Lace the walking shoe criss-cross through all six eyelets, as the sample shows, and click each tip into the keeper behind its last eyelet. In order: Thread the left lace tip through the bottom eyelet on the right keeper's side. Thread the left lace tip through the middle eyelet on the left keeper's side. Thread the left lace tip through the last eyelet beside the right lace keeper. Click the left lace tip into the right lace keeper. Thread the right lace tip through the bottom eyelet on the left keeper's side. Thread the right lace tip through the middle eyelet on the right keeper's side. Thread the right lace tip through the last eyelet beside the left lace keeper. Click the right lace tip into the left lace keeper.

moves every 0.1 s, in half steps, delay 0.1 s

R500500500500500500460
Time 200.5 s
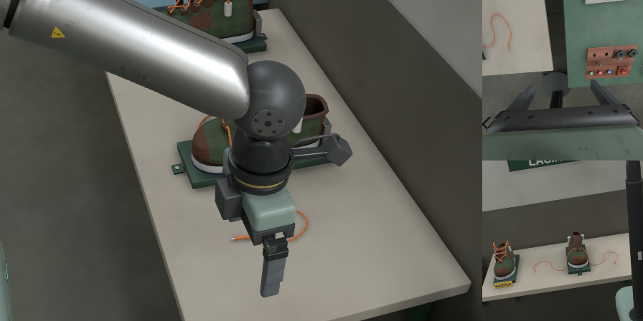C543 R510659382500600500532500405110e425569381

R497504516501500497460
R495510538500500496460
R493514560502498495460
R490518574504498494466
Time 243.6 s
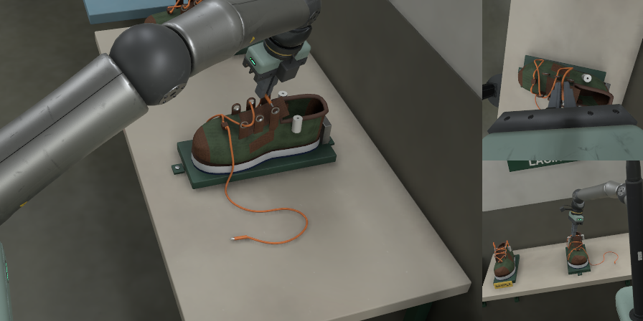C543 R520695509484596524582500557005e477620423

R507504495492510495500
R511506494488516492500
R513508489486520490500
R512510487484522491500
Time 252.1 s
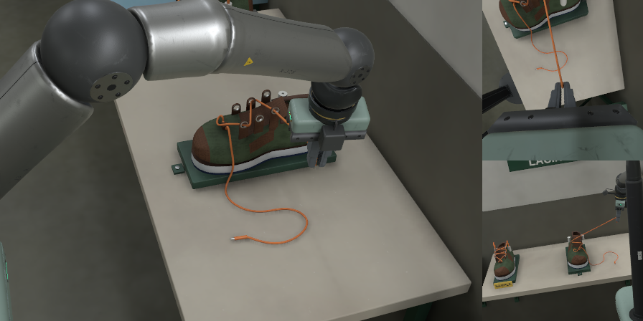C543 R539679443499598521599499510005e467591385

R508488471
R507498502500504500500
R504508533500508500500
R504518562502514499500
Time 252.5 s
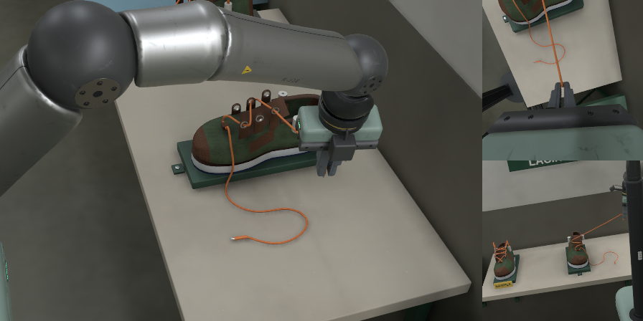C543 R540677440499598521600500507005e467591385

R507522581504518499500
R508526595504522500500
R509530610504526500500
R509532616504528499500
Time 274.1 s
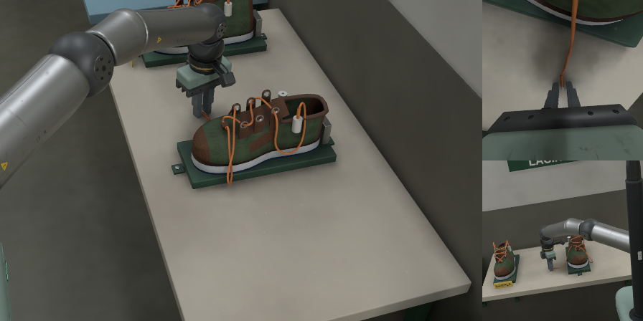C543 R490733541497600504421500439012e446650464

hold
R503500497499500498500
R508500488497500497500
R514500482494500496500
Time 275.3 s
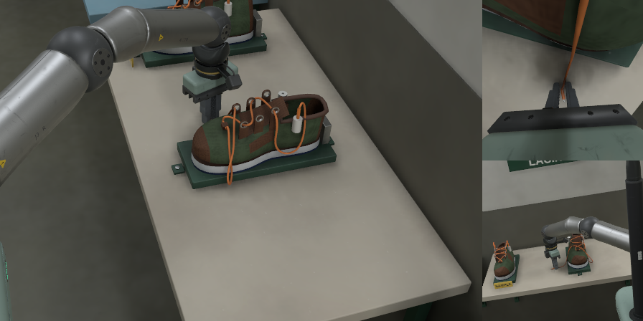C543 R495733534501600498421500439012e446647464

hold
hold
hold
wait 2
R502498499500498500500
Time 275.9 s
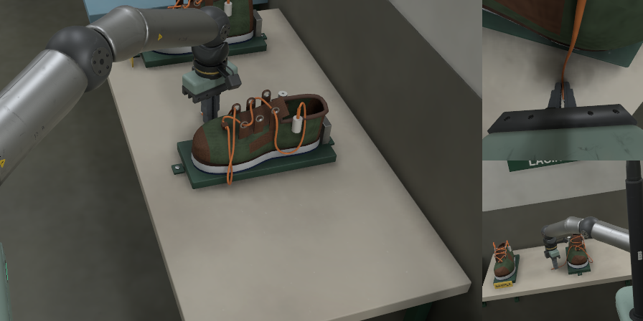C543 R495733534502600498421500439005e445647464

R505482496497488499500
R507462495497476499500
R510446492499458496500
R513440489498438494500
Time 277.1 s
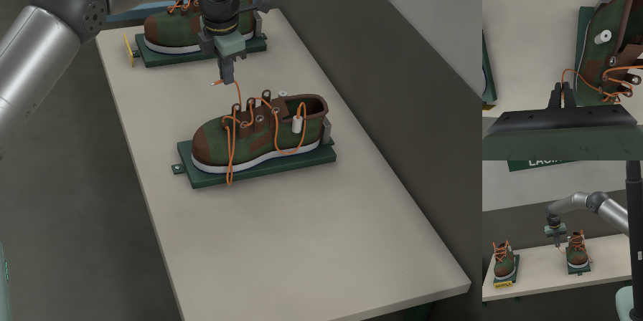C543 R503699528511599510557502418005e449616450

R516462475503410497500
R513472472506410498500
R513482465507410497500
R511490462507410497500
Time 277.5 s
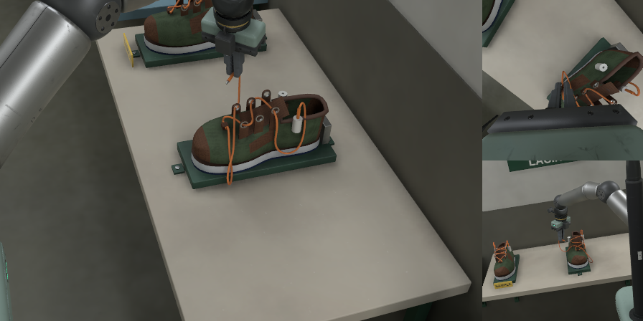C543 R507692521504598519596502473005e456608438

R510496460508412499500
R512502459506418500500
R514510458506430500500
R516518462507442502500
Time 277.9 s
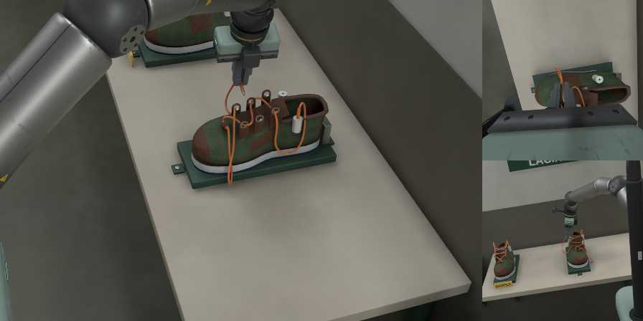C543 R509692512491597523594500534005e466608427

R517520470508460504500
R513518478505476502500
R508512488503488501500
R503504497
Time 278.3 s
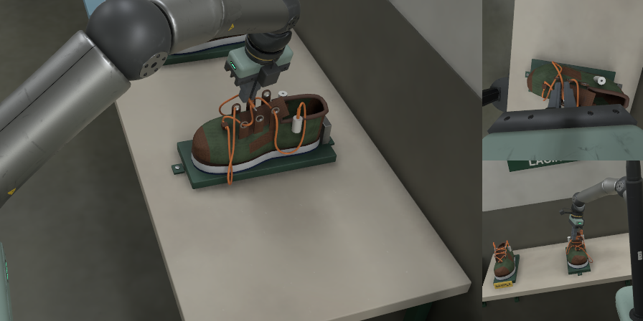C543 R512696507484596525584500554005e472611423

R500500500
hold
hold
hold
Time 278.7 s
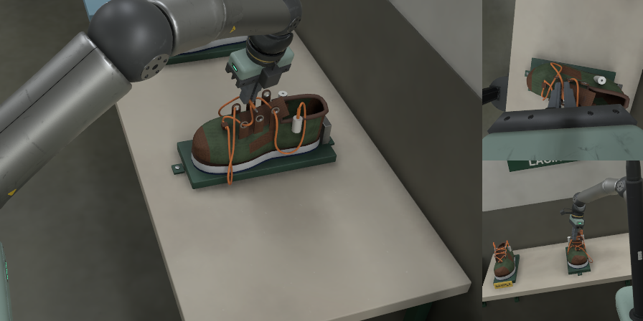C543 R512696507484596525584500554005e472611423

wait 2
R502506499500502500500
R504510499500504500500
R504510499500504500500
R503508497499504498500
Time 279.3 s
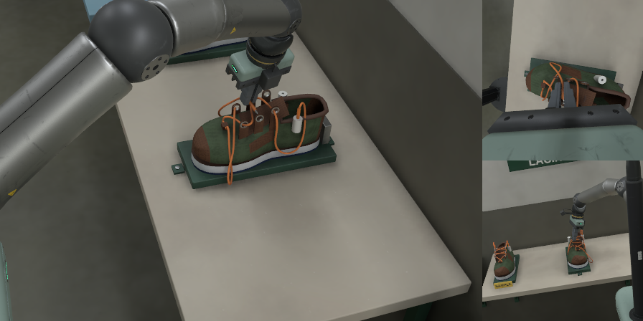C543 R513697507485596525585500552005e472612423

R505508496495506498500
R507506495492508495500
R508506493489512493500
R508506488486516492500
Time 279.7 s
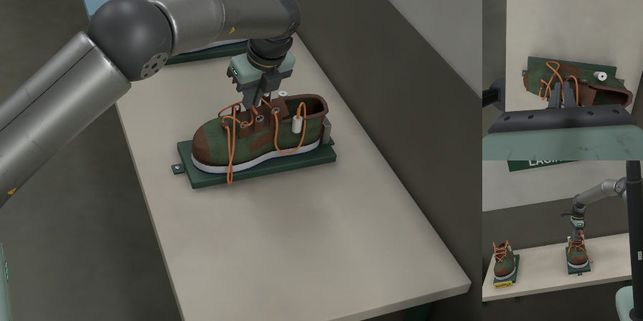C543 R514699506489597521588500548005e470611425

R512508487482518492500
R511508485479518491500
R510506486482516492500
R510502486487514494500
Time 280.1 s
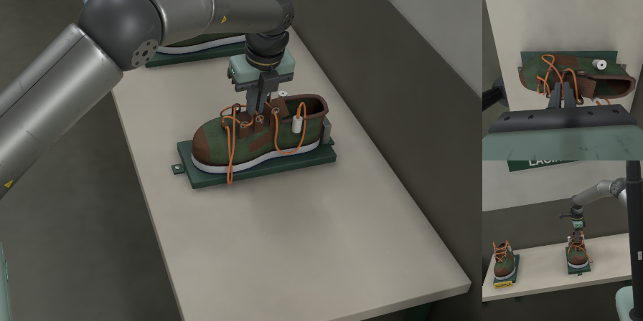C543 R516701503497600509594500535005e466611430

R507502489493508498500
hold
R499502498
hold
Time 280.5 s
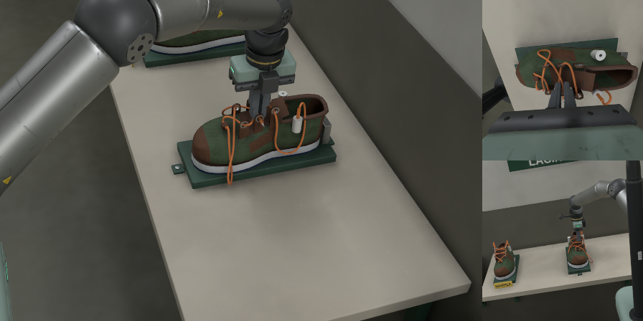C543 R517701501498600505595500531005e466612431

hold
hold
R500500500500500500510
R500500500500500500507
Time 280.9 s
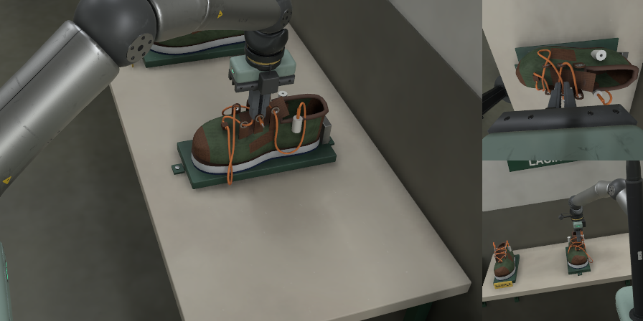C543 R517701501498600505595500531015e466612431

hold
hold
R500490500
R499476503
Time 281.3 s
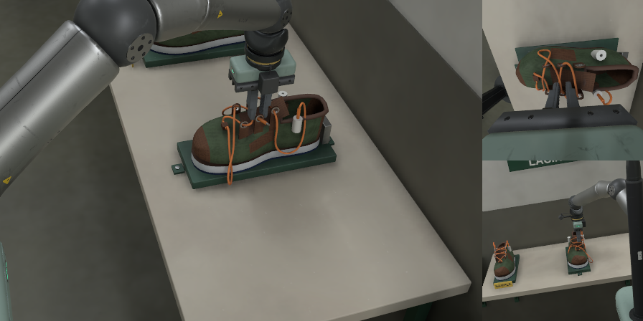C543 R517700501498600504595500531012e466611431

R499468503500500500514
R500470500503500501500
R504480488510500503500
R510496475520500507500
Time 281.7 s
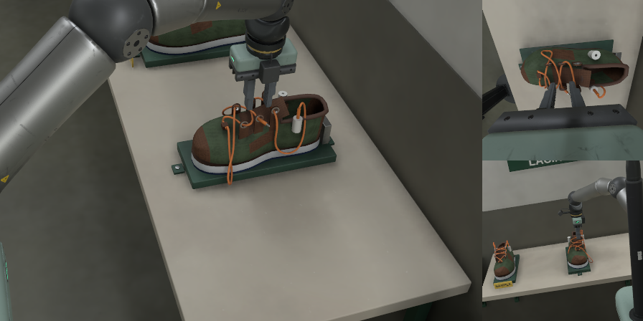C543 R517694500498600508595500531026e465608428

R511502468524500508500
R510504470524500506500
R505502479517500504500
R503502490508500504500
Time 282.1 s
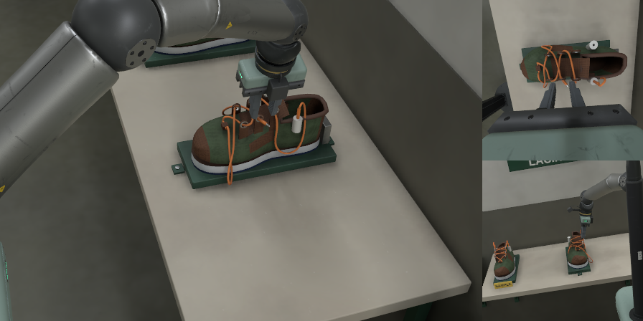C543 R519695494493597524595499531026e469604416

hold
hold
hold
R507520502500484500500
R514538503500470500500
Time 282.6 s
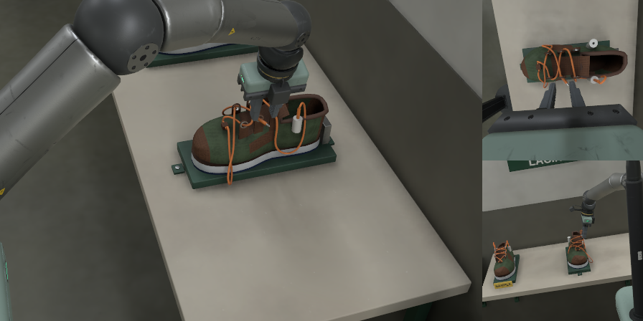C543 R520695494492597525595500533026e471605416

R513544501498476501500
R503532503500488500500
R499518503500496500500
hold
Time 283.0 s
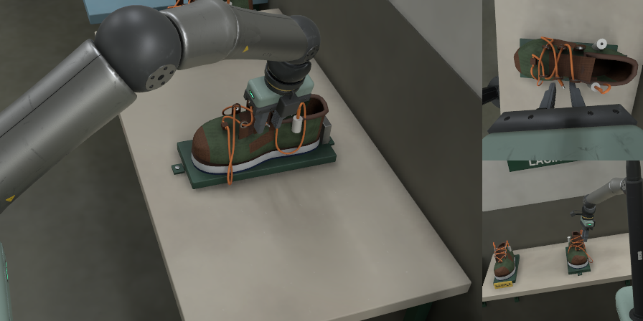C543 R522703494488597523589500546026e475611417

hold
hold
R493500498
R488500496500500500474
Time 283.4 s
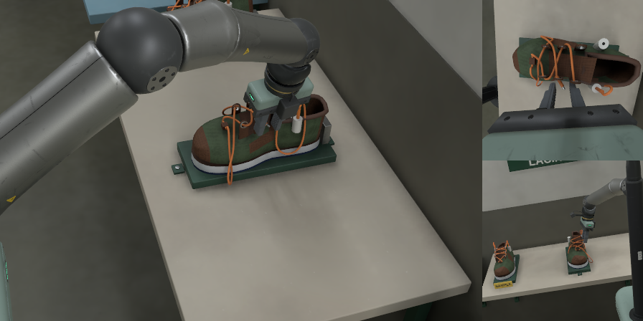C543 R521704494488597523589500546026e475611417

R490498497
R497500499
hold
hold
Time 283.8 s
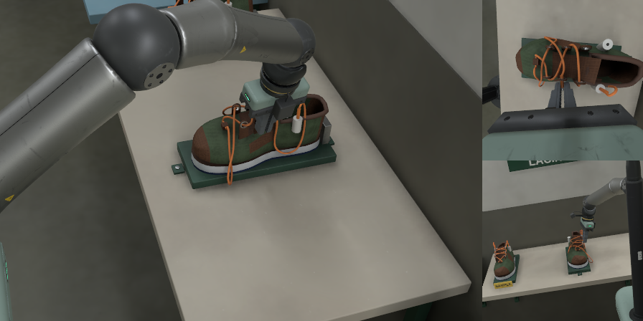C543 R520704494488597523589500546005e474610417

hold
R507502480
R514508458497502499500
R526522439495504498500e501490480
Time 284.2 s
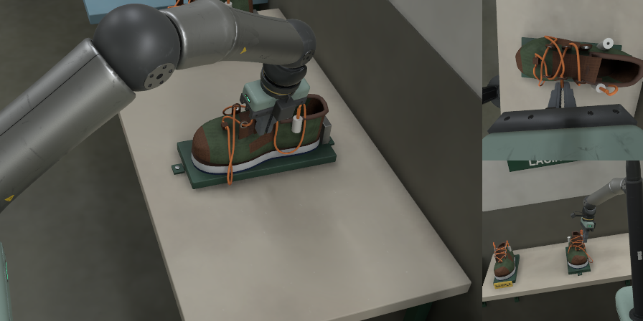C543 R521704491488597522589500546005e475609415

R532538426492506496500
R538546413490508495500
R543550403490508495500
R539550406490508495500
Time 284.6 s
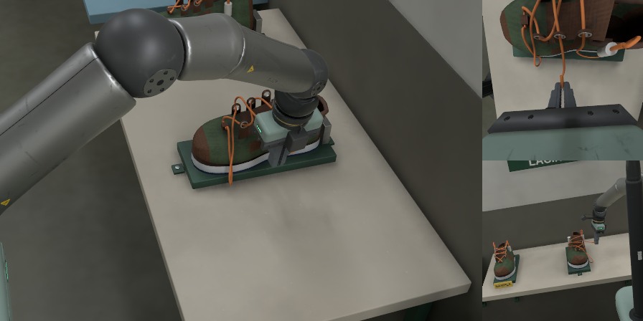C543 R528713473492598517591500541005e477609409

R537546416490508495500
R529538436492508495500
R518530457492506496500
R505522485492504496500
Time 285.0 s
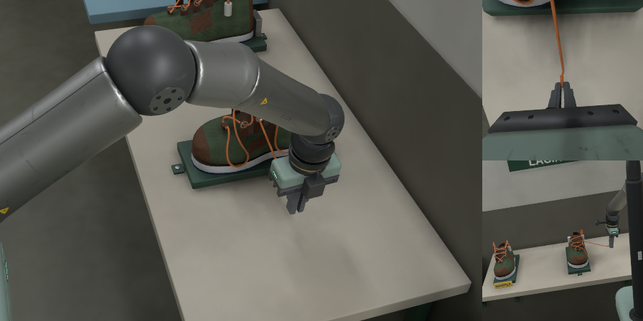C543 R535722456496599511593500536005e480611406

R495520510493504498500
R482520539493506498500
R474520557492506496500
R475520554494504496500
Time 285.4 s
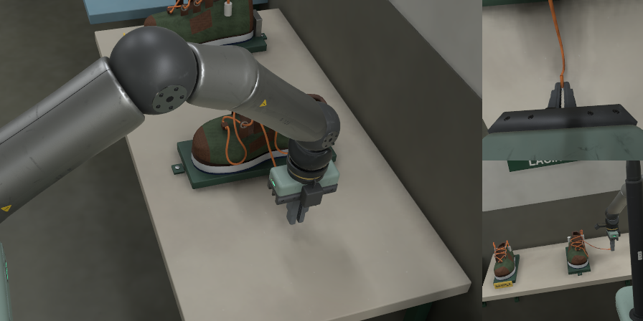C543 R533727461498600505595500532005e478614414

R481520541497504497500
R491522521
R496522508
R499514503
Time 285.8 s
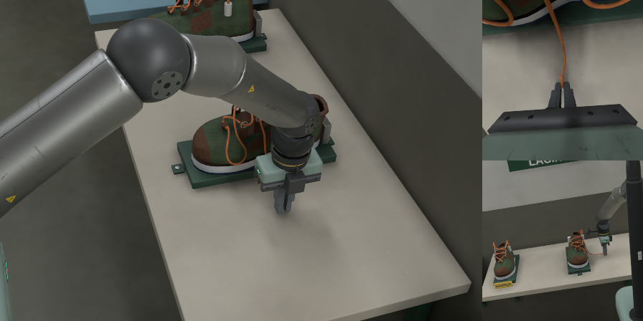C543 R530732468500600503595500530005e477617420

hold
hold
hold
R500500500498500501510
R500500500498500501507
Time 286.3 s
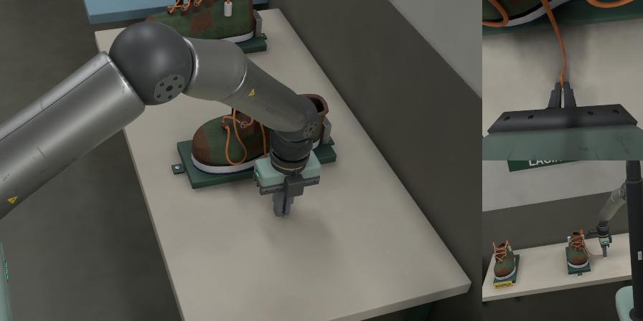C543 R530733469500600503595500530005e477618420

hold
hold
hold
R497500510
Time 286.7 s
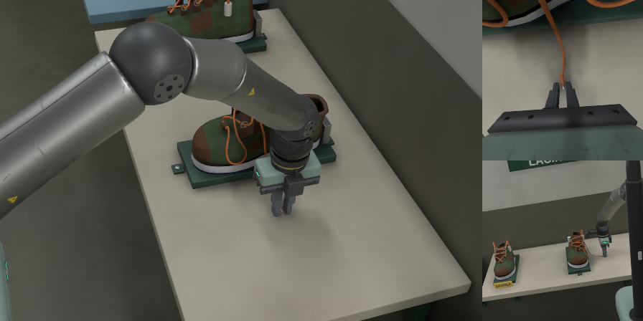C543 R530733469499600502595500530012e477618420

R493500520
R493500526
R493500526
R492502524
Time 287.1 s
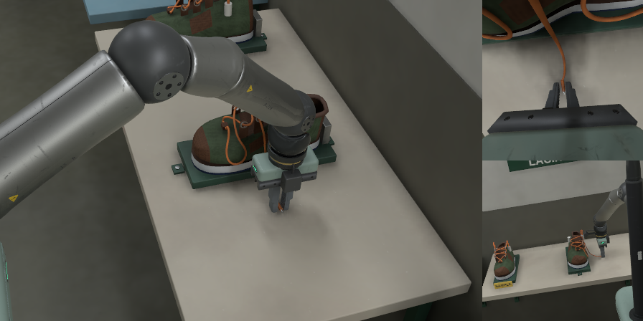C543 R529733473499600502595500530012e477619423

R493500520
R496500512
hold
hold
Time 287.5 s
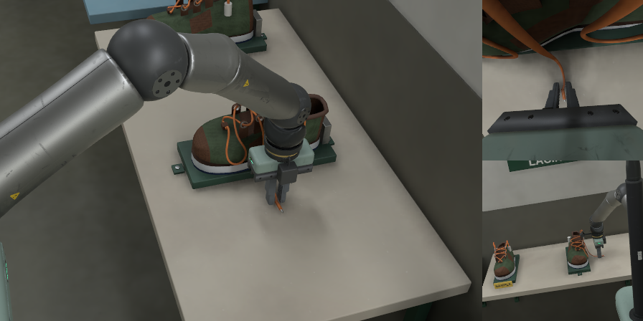C543 R528733476499600502595500530012e476620425

hold
hold
R500500500500500500488
hold
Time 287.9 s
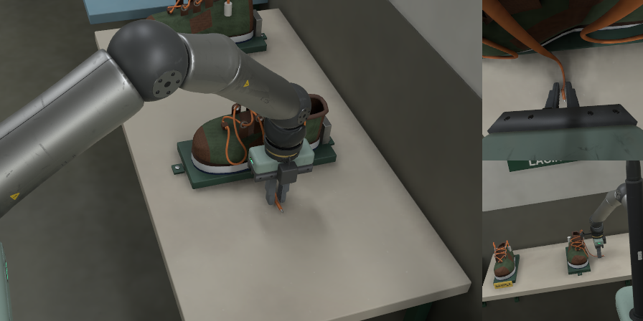C543 R528733476499600502595500530012e476620425

hold
hold
hold
hold
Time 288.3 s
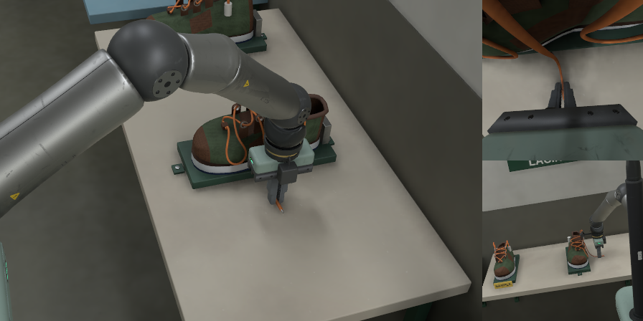C543 R528733476499600502595500530005e476620425

R499498503500502500500
R498482505503512501500
R499462509504526500500
R501448508504546499500
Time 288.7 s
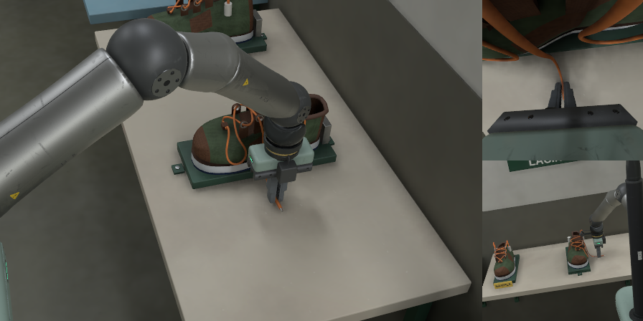C543 R527730477499600503597500523005e475617424

R500442511504562499500
R502438510503574497500
R502438506503582497500
R502440506505586496500
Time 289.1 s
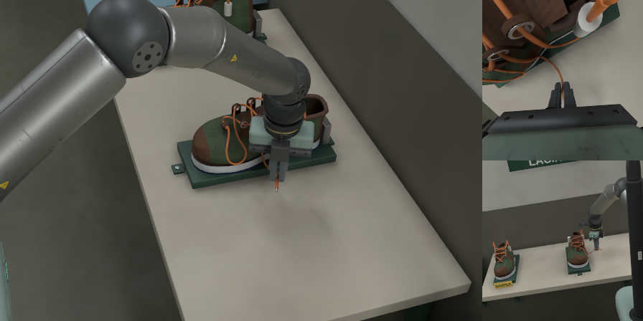C543 R527717479504600506596498473005e467608427

R502440506505588496500
R503442507502588495500
R503444507502588495500
R501444508504588494500
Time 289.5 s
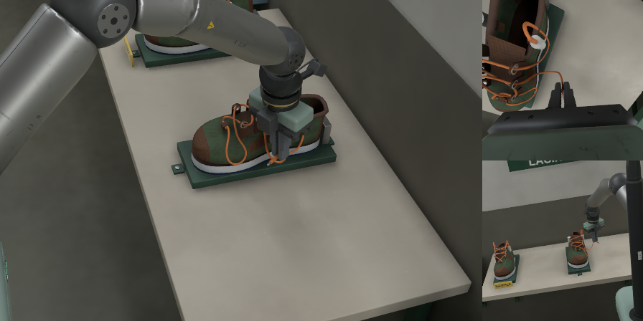C543 R528704481511599504558497419005e457602431

R499448509504588494500
R499454515502588495500
R496462518500588496500
R493472522500590494500
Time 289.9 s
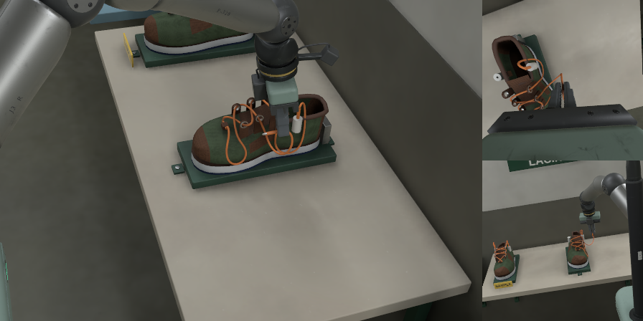C543 R528693483515599497494498400005e449602438

R490480525497590493500
R488490530495588493500
R487496533495588493500
R487500535495586493500
